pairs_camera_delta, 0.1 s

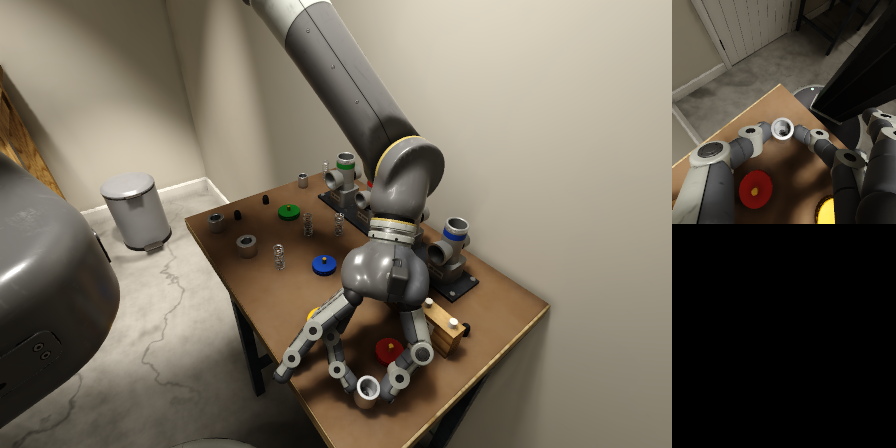R 41 197 427, -17 98 -5, -98 -17 7, 25, tips 0 -27 176, 30 104 171, 0 21 177, -30 104 172. Camera 458, 3 -79 -61

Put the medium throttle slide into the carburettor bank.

position x=+0 y=+1 z=+0 rotation rx=+1.6 ry=+0.0 rz=+0.8 grip=-15 thumb thumb_x=+0 thumb_y=+4 thumb_z=-1 index index_x=+0 index_y=-1 index_z=+1 middle middle_x=+0 middle_y=-6 middle_z=-2 ring ring_x=+0 ring_y=-1 ring_z=+0
